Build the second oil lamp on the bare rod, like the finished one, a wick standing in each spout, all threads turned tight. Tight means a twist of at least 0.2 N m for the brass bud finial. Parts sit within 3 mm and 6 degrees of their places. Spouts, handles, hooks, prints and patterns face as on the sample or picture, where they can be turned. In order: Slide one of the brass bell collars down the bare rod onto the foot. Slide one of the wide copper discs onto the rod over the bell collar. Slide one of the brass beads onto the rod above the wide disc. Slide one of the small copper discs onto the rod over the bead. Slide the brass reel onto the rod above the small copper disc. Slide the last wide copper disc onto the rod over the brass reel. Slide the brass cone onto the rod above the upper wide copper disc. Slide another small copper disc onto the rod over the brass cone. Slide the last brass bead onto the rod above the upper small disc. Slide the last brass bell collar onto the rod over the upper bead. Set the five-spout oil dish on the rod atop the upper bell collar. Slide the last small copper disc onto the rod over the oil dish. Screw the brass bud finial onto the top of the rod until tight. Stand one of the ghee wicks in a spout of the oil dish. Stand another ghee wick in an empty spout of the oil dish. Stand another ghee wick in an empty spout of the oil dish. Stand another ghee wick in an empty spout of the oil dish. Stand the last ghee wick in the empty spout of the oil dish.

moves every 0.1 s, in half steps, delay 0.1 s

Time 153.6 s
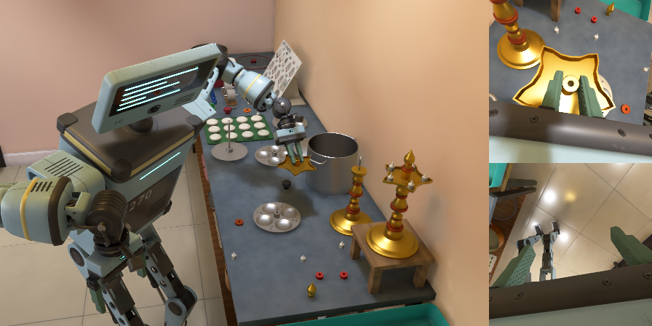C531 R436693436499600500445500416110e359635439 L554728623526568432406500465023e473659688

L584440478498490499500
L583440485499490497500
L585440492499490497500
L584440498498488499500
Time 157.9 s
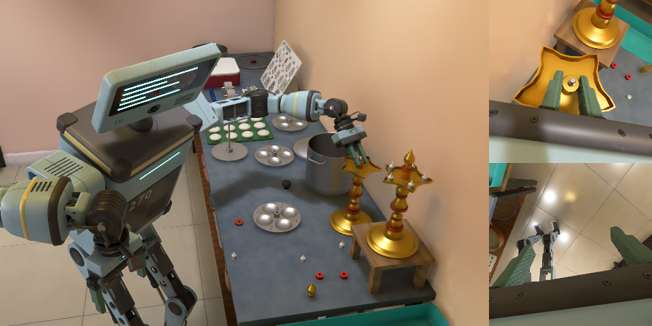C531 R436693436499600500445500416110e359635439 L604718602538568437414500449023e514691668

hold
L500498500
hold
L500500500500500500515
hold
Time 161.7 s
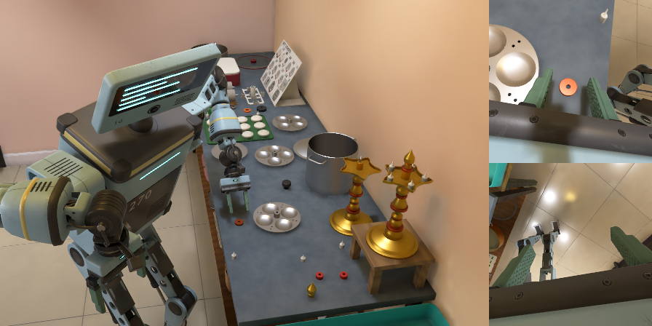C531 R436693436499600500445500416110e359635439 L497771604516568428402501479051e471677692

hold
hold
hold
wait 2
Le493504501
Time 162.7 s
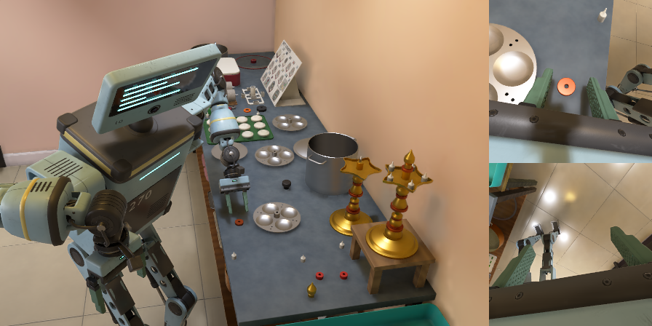C531 R436693436499600500445500416110e359635439 L497772604516568428402501479051e470678692

hold
Le470516504
L499508497
L501522494502500501500e529514498
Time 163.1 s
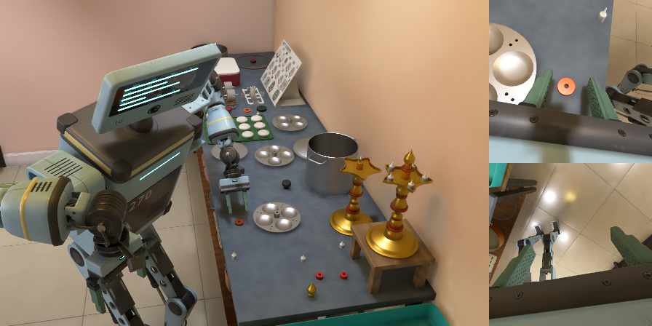C531 R436693436499600500445500416110e359635439 L497772604516568429402501479051e465681692

L502532490e581504486
L502538490499500502500e606500473
L501538494
L501530498
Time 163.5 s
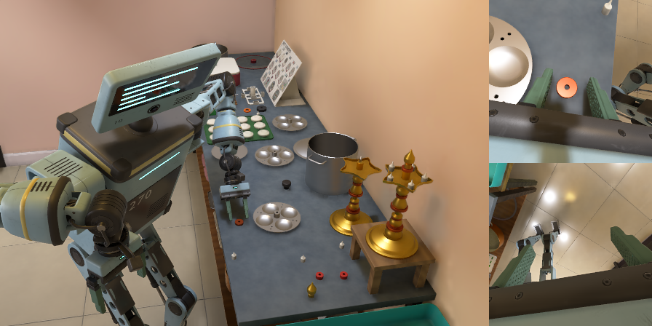C531 R436693436499600500445500416110e359635439 L498779602515569429402500479051e480681690

L500520500
L500510500
hold
L500502500500500500460
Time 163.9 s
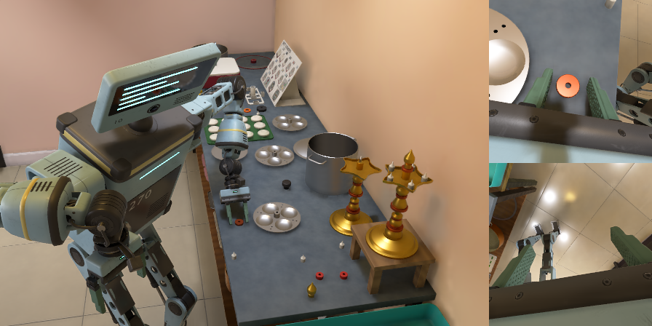C531 R436693436499600500445500416110e359634439 L497783601515568429402499479051e490682686

L500502500500500500460
L502502501501500498460
L505502502501500498468
L504502502
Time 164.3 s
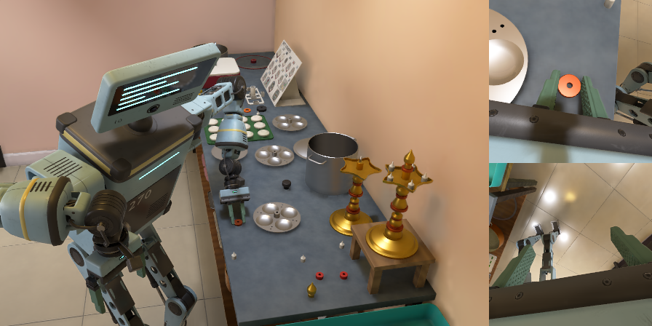C531 R436693436499600500445500416110e359634439 L497783601515568428402499479031e490682685

L502488501e492488503
L502466501e474476510
L508452501e461466513
L520446500498500499500e466460511
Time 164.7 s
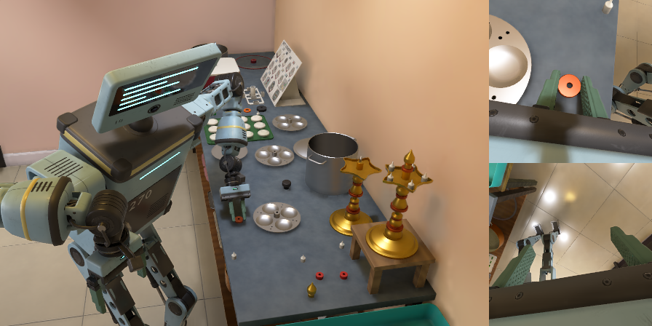C531 R436693436499600500445500416110e359635439 L498777602515569429402500479031e485678688

L526446501e484456502
L530452502500500500500e505448494
L535458500e525448483
L539464500
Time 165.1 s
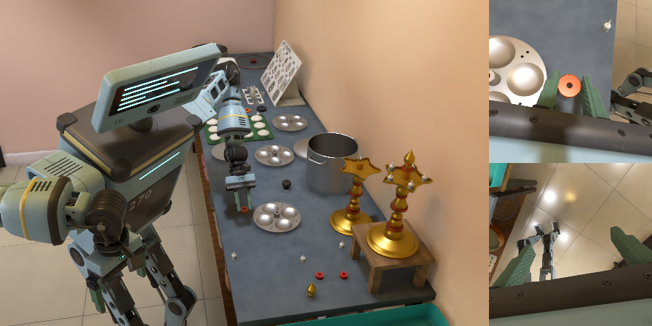C531 R436693436499600500445500416110e359635439 L505766602515569429402500480031e486666686

L541466501
L546464501
L554456502
L560450503
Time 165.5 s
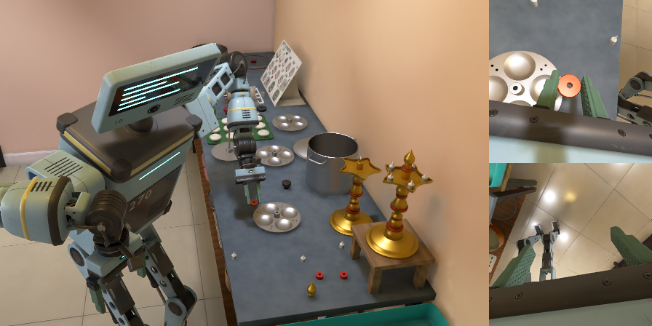C531 R436693436499600500445500416110e359635439 L515758602515569429402500480031e492655680

L567444501
L575436503
L580432503
L581432501
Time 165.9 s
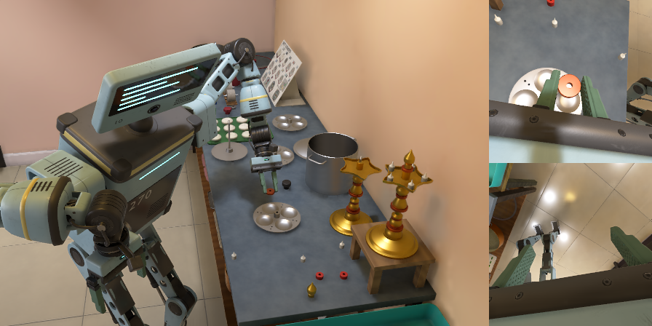C531 R436693436499600500445500416110e359635439 L531744603515569429402500480031e498638668

L581432501e512446444
L580434503
L579434504
L581434505e509472460
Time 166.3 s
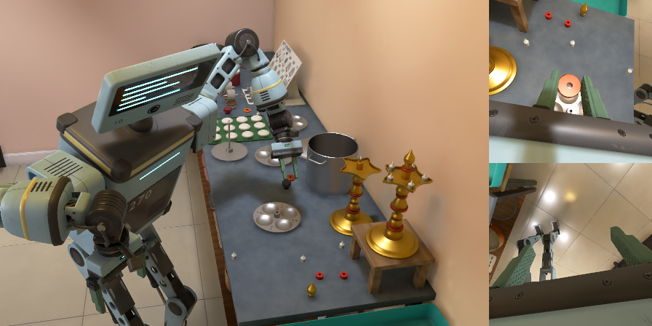C531 R436693436499600500445500416110e359635439 L548730603515569429402500480031e501627655

L583436506e511482465
L584442507
L588448509
L592452510500500500500
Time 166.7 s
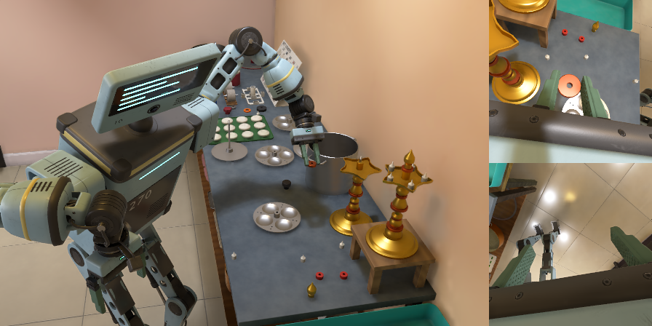C531 R436693436499600500445500416110e359635439 L567717605515568429402500480031e505624646

L593464513
L597476517
L598488522
L594498524
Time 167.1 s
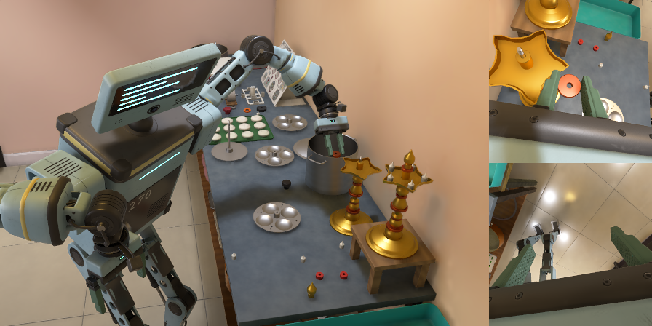C531 R436693436499600500445500416110e359635439 L588711608514568428402499480031e516631640

L577500519
L555500514
L530500507
L509500504
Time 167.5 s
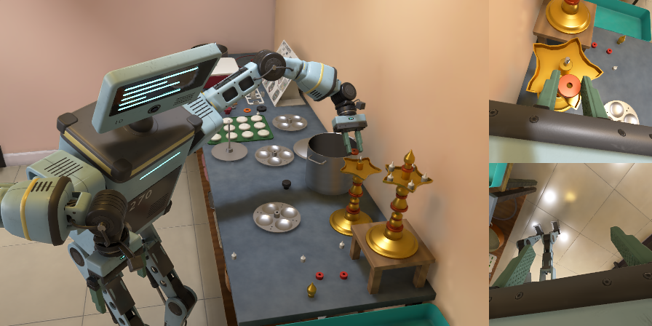C531 R436693436499600500445500416110e359635439 L601711611514568428402499480031e523640638

L502498501
hold
hold
L503490497498500499500
L506474492496500498500
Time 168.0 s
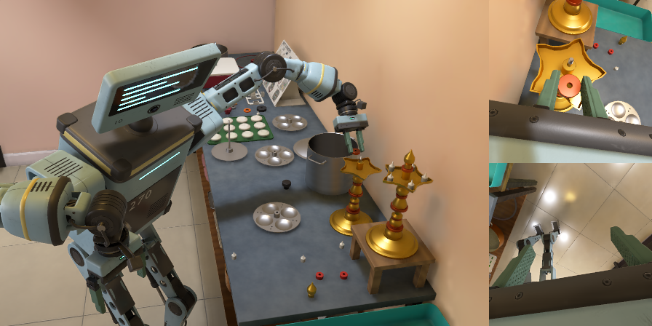C531 R436693436499600500445500416110e359635439 L601711611515568428402500479031e524642638

L510470478496500498500
L512478464494500499500
L511490461
L508500466496500498500
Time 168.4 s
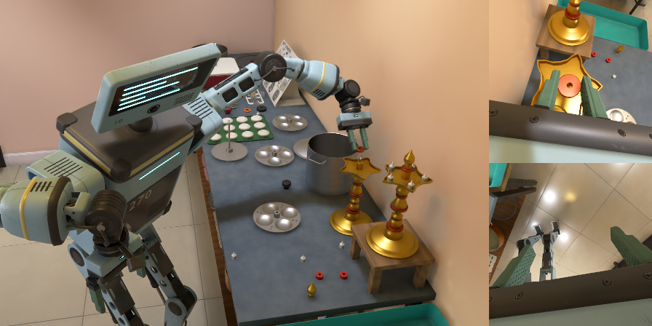C531 R436693436499600500445500416110e359635439 L604706605515565426402499479031e525641635

L504504480
L501506494
L500510500
L500512500
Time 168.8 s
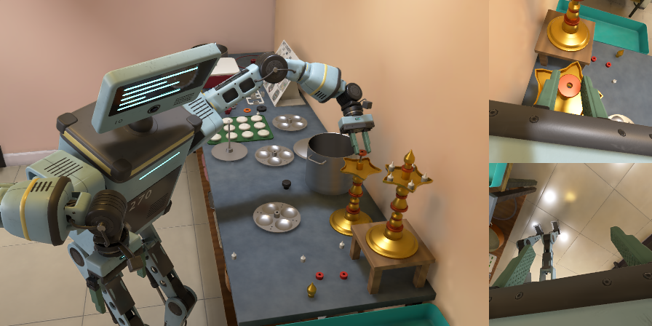C531 R436693436499600500445500416110e359635439 L604707602516564425402500479031e525641634

L500512500
L499512502
L498512504
L500514504
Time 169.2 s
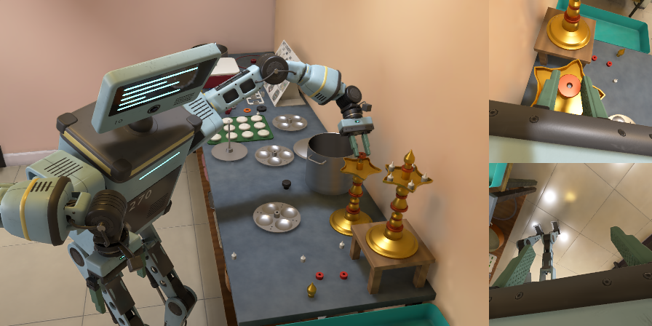C531 R436693436499600500445500416110e359635439 L604709602516564425402500479031e526642635

L500518504
L500516504
L500510504
L500504504
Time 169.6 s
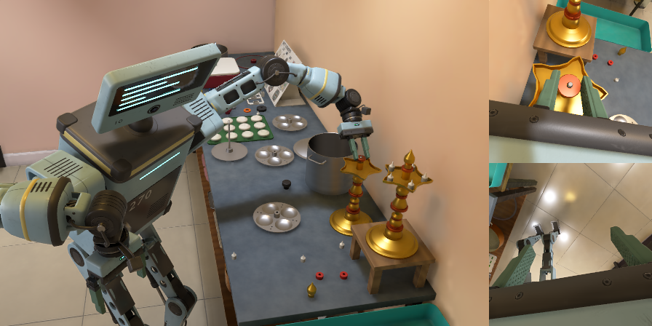C531 R436693436499600500445500416110e359635439 L604713602516564425402500479031e526644635

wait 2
L501504503504500502500
L502506501508500501500
L502506501508500501500
L501504498506500501500
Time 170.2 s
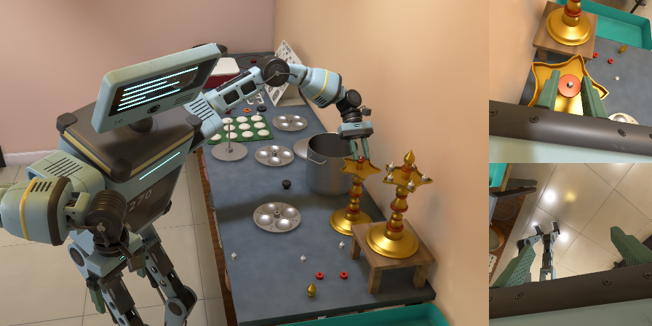C531 R436693436499600500445500416110e359635439 L604713602515566426402500480031e527644634

hold
hold
L500500500
hold
L500500500500500500517
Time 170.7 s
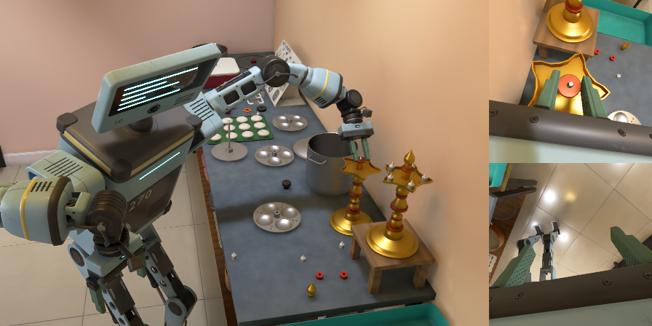C531 R436693436499600500445500416110e359635439 L604714602515568428402500480031e527643632

hold
hold
hold
L501498503
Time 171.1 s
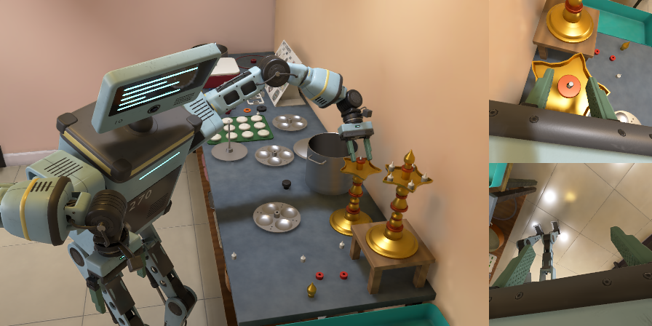C531 R436693436499600500445500416110e359635439 L604714602515568428402500480048e527643632

L496484518
L490468537
L477454556
L463450569
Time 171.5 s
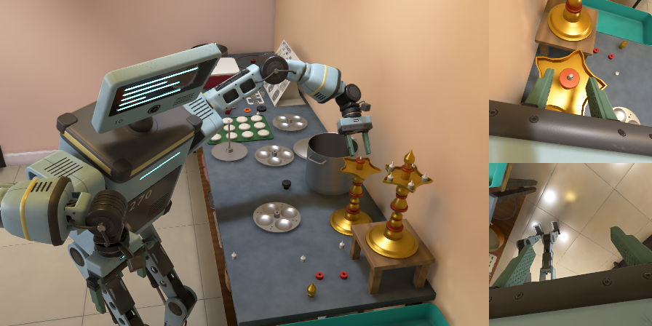C531 R436693436499600500445500416110e359635439 L602708609515568428402500480048e524640636

L441466570
L421486564
L410498561
L408500560
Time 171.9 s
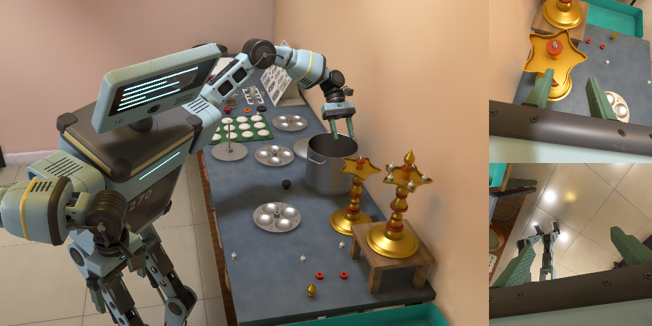C531 R436693436499600500445500416110e359635439 L586703624515568428402500479048e511630646

L409500558
L409500558501500503500
L409500558
L409500558
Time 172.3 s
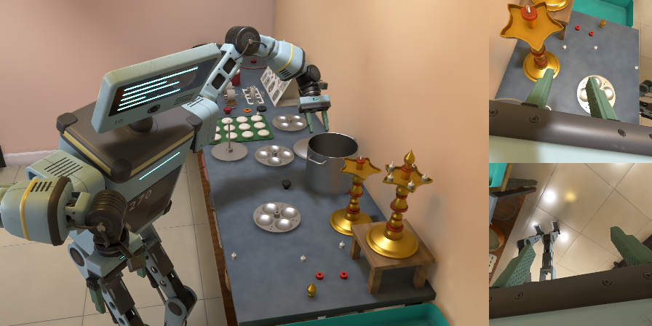C531 R436693436499600500445500416110e359635439 L566703637515568428402500479048e498622652

L408500560
L408500560
L410500559e447486520
L417500555
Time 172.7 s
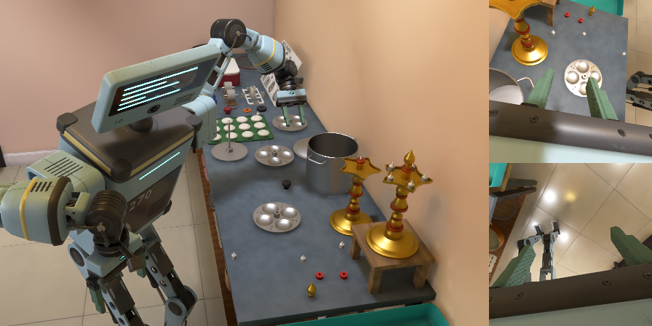C531 R436693436499600500445500416110e359635439 L546703650515568428402500479048e486618657

L433500542
L455500528
L479500513
hold
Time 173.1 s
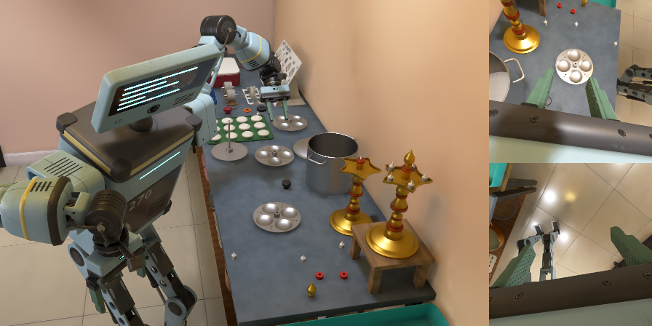C531 R436693436499600500445500416110e359635439 L535703656515568429402500479048e481617658

hold
hold
L502500501
L504500500500500496500
L511498500498500490500
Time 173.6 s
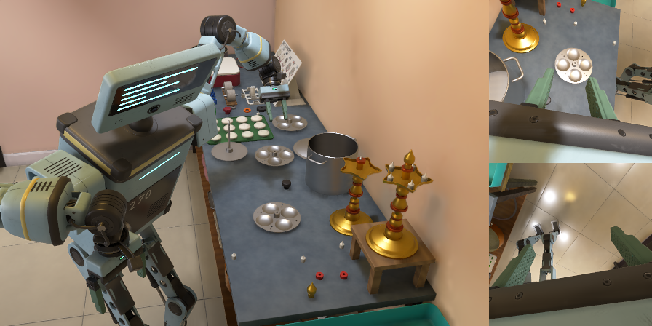C531 R436693436499600500445500416110e359635439 L536703657515568429402500479048e481617658

L515496500499500487500
L520494500499500482500e491502505
L524494500499498478500e489502506
L529492500501498474500e484504511
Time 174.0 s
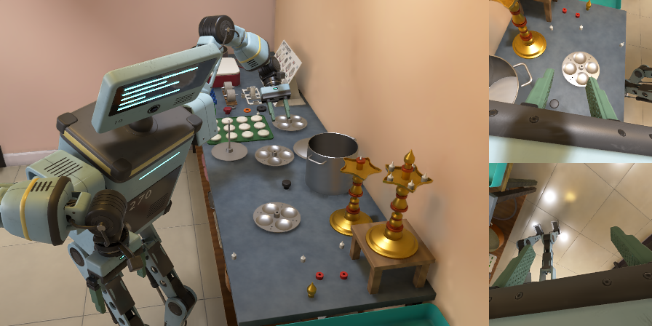C531 R436693436499600500445500416110e359635439 L539702657523566428403511479048e478617660

L534488502501498468500e482504512
L537486505502496466500e481504513
L541484507503494464500e477506516
L542480510504492460500e477508518
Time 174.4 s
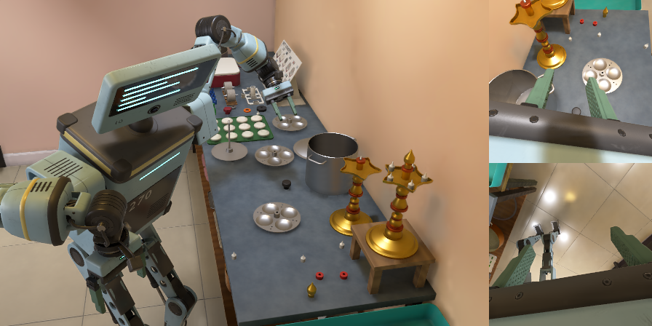C531 R436693436499600500445500416110e359635439 L546699657538560429408532478048e476618662

L543478512507492459500e475508517
L543476517510490458500e474510519
L543474521510486458500e471514520
L542472528512484459500e471516522
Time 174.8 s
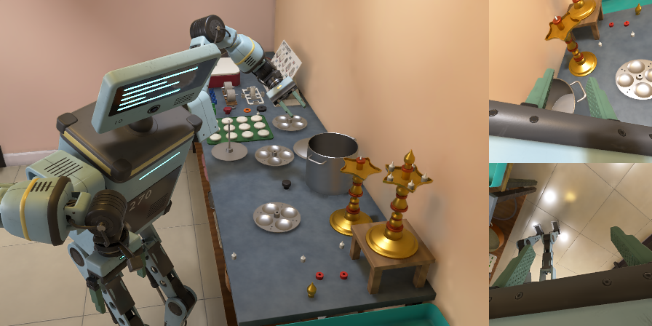C531 R436693436499600500445500416110e359635439 L556695660559548435423559475048e470620666

L541472531515482461500e471516522
L537474534516480463500e468518523
L532476536517478466500e468522523
L528480541518476469500e468524523
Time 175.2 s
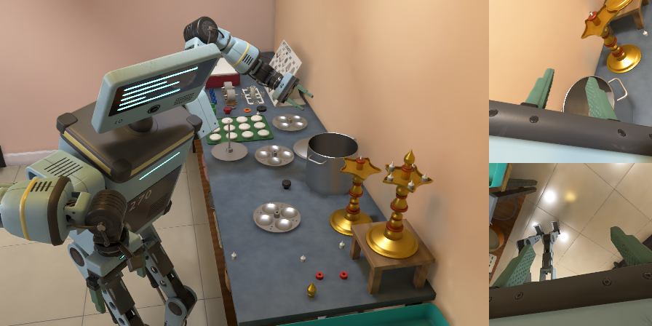C531 R436693436499600500445500416110e359635439 L565689666579534449448581474048e464624671

L523484543519474476500
L518490543520474480500
L513496541520476485500e467532525
L507506538519478491500
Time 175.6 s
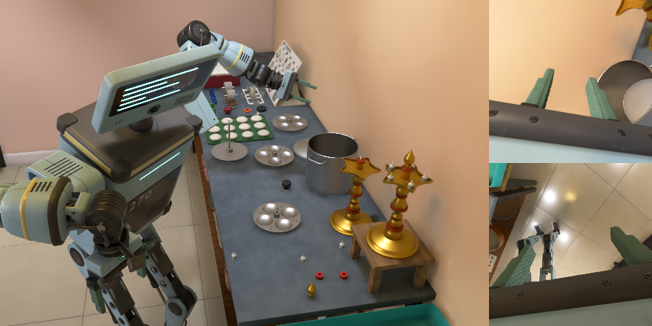C531 R436693436499600500445500416110e359635439 L570685677593522472472594480048e455632678

L501512531519480497500
L498518525516482503500e471538522
L496526520514486508500e472542523
L493540516510488517500e477544523
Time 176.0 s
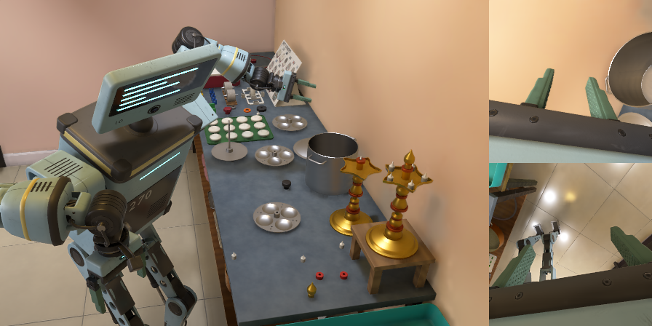C531 R436693436499600500445500416110e359635439 L570688683596524488474596488048e449640683

L493554516499486528500e487540520
L491558516486488536500e495534515
L487558510480490539500e501528512
L480554500478492540500e504526511
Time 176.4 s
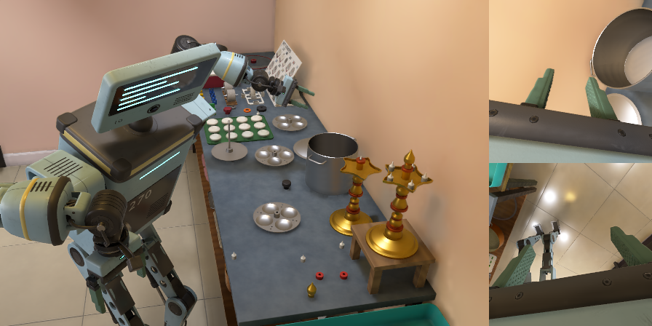C531 R436693436499600500445500416110e359635439 L568700686589545494455587482048e447648686

L476550489476496540500e504526511
L473544477475502537500
L471536467473506536500
L467528461474510534500
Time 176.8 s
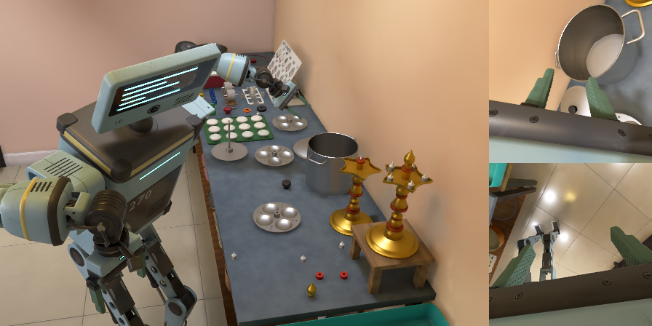C531 R436693436499600500445500416110e359635439 L564709684575565487435569468048e448653688

L468520459477514531500e509526509
L469514458478516530500e511528509
L468508459479518528500e514526508
L467502461482520527500e515524506
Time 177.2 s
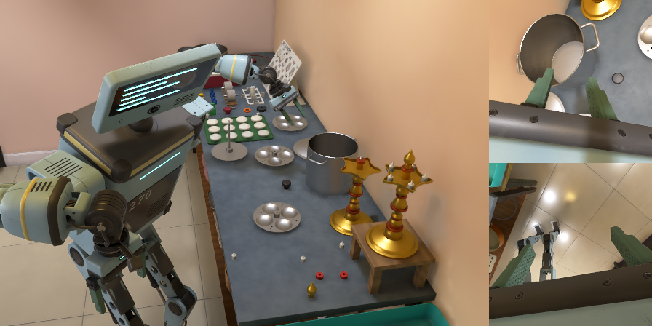C531 R436693436499600500445500416110e359635439 L556714675555577468418544465048e450658690

L468496464483520523500e513524506
L468492464482520521500e515522505
L466488468482520521500e515518505
L467484470483522519500e515518505
